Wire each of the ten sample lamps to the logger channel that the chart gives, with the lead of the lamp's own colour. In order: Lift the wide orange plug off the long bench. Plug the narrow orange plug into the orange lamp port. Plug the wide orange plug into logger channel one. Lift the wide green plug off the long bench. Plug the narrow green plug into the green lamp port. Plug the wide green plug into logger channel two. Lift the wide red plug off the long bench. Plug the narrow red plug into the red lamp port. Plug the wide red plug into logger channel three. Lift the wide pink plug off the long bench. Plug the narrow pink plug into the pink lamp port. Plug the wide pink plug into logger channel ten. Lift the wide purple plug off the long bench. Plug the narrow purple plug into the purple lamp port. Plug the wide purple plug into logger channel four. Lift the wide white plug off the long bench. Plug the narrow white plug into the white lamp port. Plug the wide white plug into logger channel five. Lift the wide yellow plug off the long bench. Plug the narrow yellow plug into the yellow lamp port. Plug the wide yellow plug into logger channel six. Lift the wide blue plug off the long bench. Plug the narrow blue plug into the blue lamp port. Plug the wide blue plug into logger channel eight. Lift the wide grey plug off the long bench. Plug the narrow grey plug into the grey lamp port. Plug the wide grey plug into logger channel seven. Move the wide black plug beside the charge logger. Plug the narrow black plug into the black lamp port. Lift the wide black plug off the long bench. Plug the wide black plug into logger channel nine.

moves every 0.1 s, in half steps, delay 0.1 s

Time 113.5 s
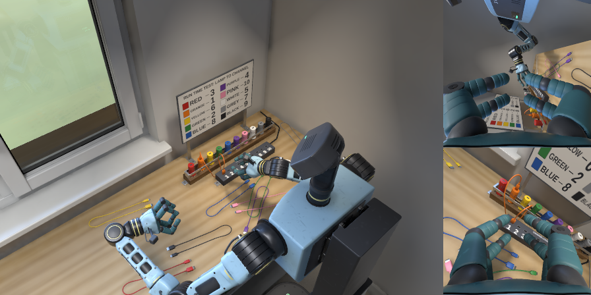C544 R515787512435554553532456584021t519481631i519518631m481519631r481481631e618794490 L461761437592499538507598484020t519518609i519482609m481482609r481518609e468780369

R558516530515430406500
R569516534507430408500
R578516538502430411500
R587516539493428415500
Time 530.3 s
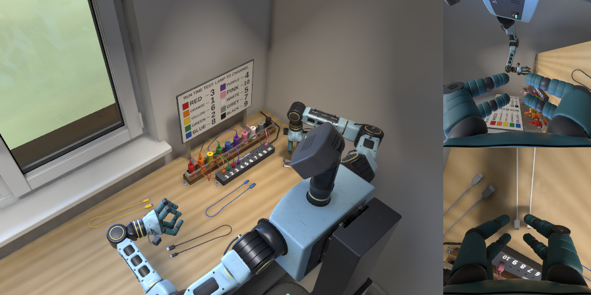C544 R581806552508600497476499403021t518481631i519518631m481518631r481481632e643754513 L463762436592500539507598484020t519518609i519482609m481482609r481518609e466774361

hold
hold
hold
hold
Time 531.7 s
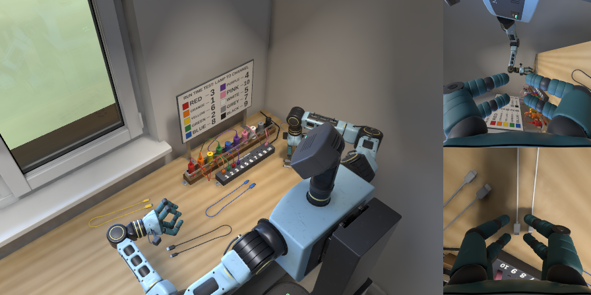C544 R581811552508600498477500403021t518481631i519518631m481518631r481481632e642755513 L463762436592500539507599484020t519518609i519482609m481482609r481518609e466774361

R502552499500504500500
R500546500
R501538497
R501530497
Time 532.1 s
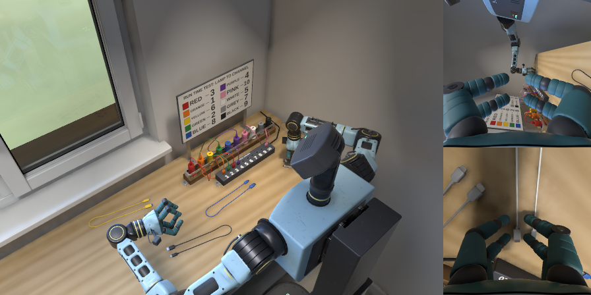C544 R581819552508600497474499403021t518481631i519518631m481518631r481481632e642758512 L463762436592500539507598484020t519518609i519482609m481482609r481518609e466774361

R501522497
R501516497
hold
Rt500505500i500495500m500496500r500505500
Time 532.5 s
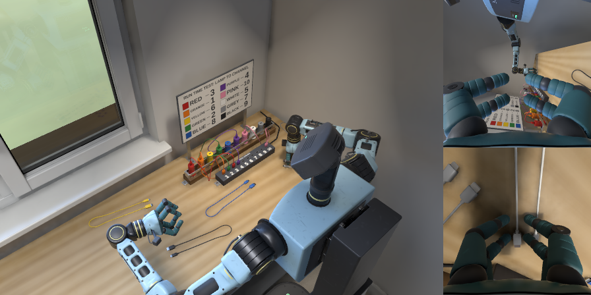C544 R581822552508600498474500403021t518481631i519518631m481518631r481481631e641759512 L463762436592500539507599484020t519518609i519482609m481482609r481518609e466774361

R500514500r500504500
Rt500505500i500495500
Rt500505500i500495500r500504500
Rt500505500i500495500m500496500r500504500
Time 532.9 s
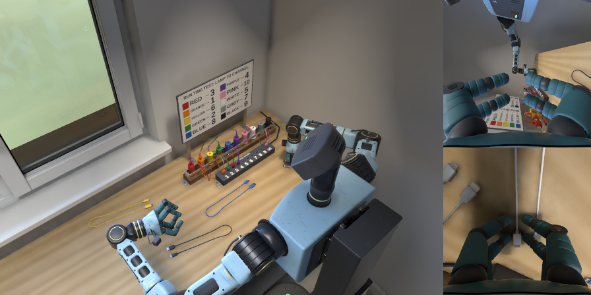C544 R581822552507600499474500403012t518486631i519514631m481517631r481482631e641759512 L463762436592499539507599484020t519518609i519482609m481482609r481518609e466774361

Rt500505500i500495500m500501500r500499500
Rt500505500i500495500r500499500
Rt500505500i500495500
Rt500505500i500495500m500502501r500498501
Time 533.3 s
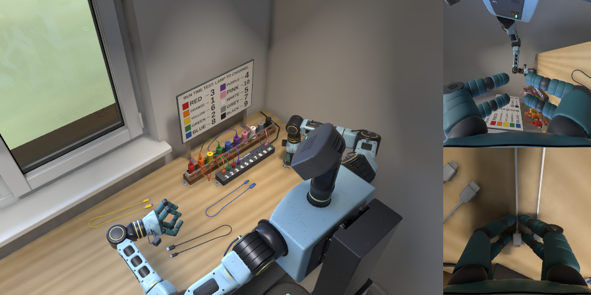C544 R581822552507600498474500403001t518491631i519509631m481517630r481482630e641759512 L463762436592500539507599484020t519518609i519482609m481482609r481518609e466774361

Rt500503499i500496498m500497500r500503500
Rt500506497i500491495m500491498r500509498
Rt500509495i500486493m500487496r500514496
hold
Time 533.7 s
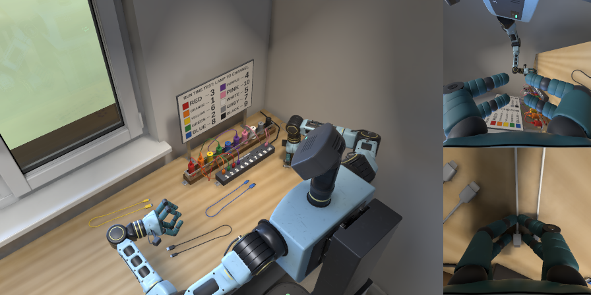C544 R581822552507600498474500403000t518494631i519507631m481516630r481483630e641759512 L463762436592500539507599484020t519518609i519482609m481482609r481518609e466774361

Rt500506497i500490496m500494499r500507499
R503506496t500504498i500492497m500496500r500504500
R503500496
R503488496
R504472498
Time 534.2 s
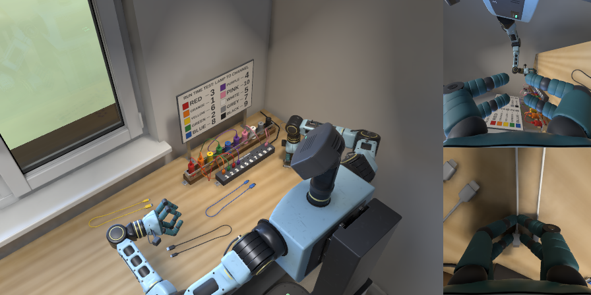C544 R581822552507600498474500403000t518494631i519506631m481512629r481486629e641759512 L463762436592500539507599484020t519518609i519482609m481482609r481518609e466774361

R504462498t500506497i500491496m500495498r500506498
R502460499t500505498i500492497m500496499r500505499
R501472497m500496498r500505498
R501484497
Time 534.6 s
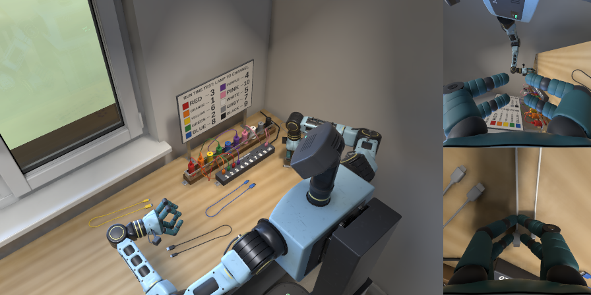C544 R581817552508600498474500403000t518495631i519506631m481512630r481486630e642757512 L463762436592500539507599484020t519518609i519482609m481482609r481518609e466774361

Ri500492496
hold
Rt500503499i500495498m500499500r500501500
Rt500502499i500496498
hold
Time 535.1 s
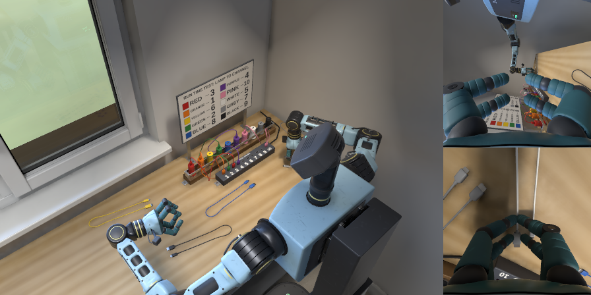C544 R581816552508600498474500403000t518494631i519506631m481513630r481486630e642757513 L463762436592500539507598484020t519518609i519482609m481482609r481518609e466774361

hold
Ri500496498m500498499
hold
hold
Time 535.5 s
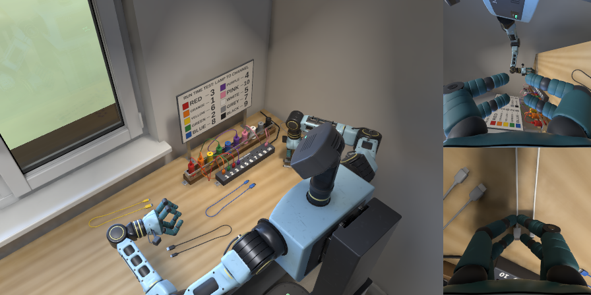C544 R581816552508600498474500403000t518494631i519506631m481512630r481487630e642757513 L463762436592500539507598484020t519518609i519482609m481482609r481518609e466774361

R502496499501496502500t500501500i500499500m500499501r500502501
R500490500500490504500m500499502
R499478498501478511500r500503501
R496468497500466520500m500497501r500504501
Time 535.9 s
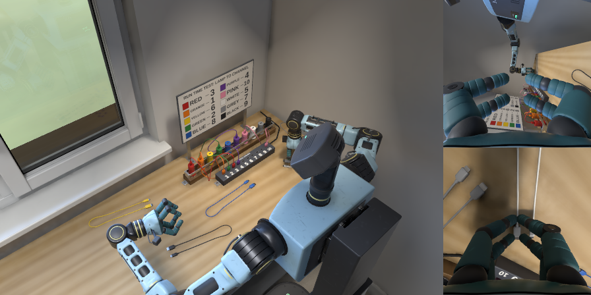C544 R581815552507600498477500403000t518493631i519507631m481511631r481488631e642757512 L463762436592500539507598484020t519518609i519482609m481482609r481518609e466774361

R491452495499452531500m500496500r500504500
R486440493499446540500i500500499m500495500r500505500 L502498499t500501500i500499500m500499500r500501500
R488448494498458534500m500495500r500505500 L503498501499500498500
Rt500503498i500494497m500496498r500505498
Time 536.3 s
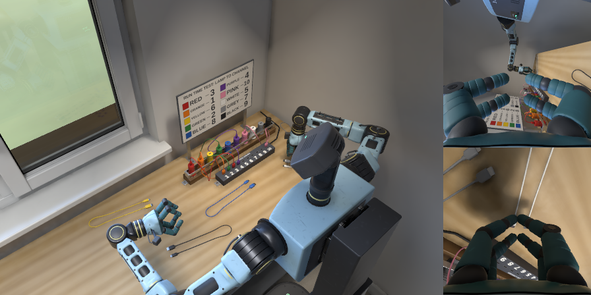C544 R579808551492600498501498400000t518494631i519508631m481507631r481493631e647752511 L463762436592500539507598484021t519519609i519482609m481481609r481518609e466774361

Rt500508496i500487494m500490494r500511494 Li500499500r500501500
R499496498t500511495i500482492m500485492r500515492
Rt500504499i500494498m500495498r500504498
Rt500502500i500496499m500497499r500502499
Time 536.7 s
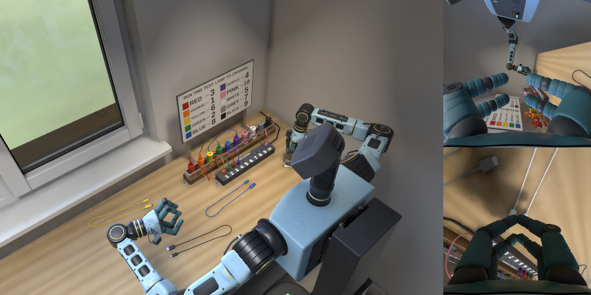C544 R578806551486599496509498400000t518495631i519506631m481506630r481495630e650749510 L463761436592499539508598484023t519519609i519481609m481481609r481520609e466774361

R504510500501510493500t500502499i500496498m500498499
R514542502501542473500
R521560503501566460500
R520538504503552474500
R512496503504524500500
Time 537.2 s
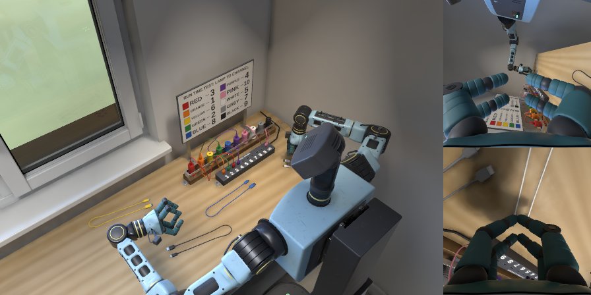C544 R580810551495600498493497400000t518494631i519507631m481507631r481494631e647752511 L464761436592499539508598484023t519519609i519480609m481481609r481520609e466774361

R509452500506494531500i500496498
R507424497504480551500
R503406496505472566500
R498396496505472575500t500502498 L504496503497500499500
